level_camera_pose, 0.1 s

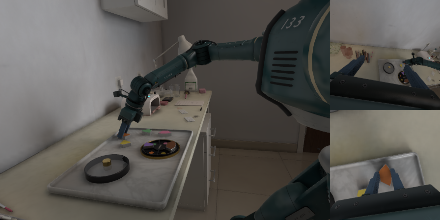R -186 299 772, -45 89 12, 23 -2 97, 31. L -63 -90 302, -73 47 49, 53 -8 85, 110. Base. Camera 332, -2 27 96, 100 6 0
R453575443455589512523498597031 L484477326427547549553492585110 B500500500

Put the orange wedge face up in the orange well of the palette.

R453572443455589512523498597023
